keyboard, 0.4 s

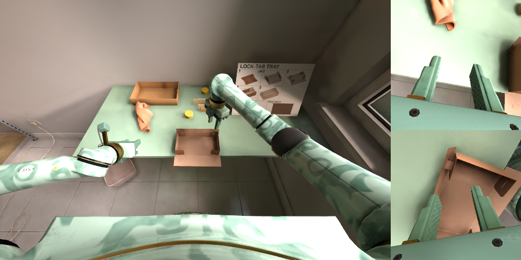R 89 500 398, -2 100 -6, 55 -4 -84, 40. L -265 475 277, 1 71 71, 100 -1 -1, 39. Base. Head 0 54. Camera 1394, 0 81 58, 100 0 0

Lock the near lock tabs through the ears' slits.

R> d13 f4 s13 k2 q27 j3
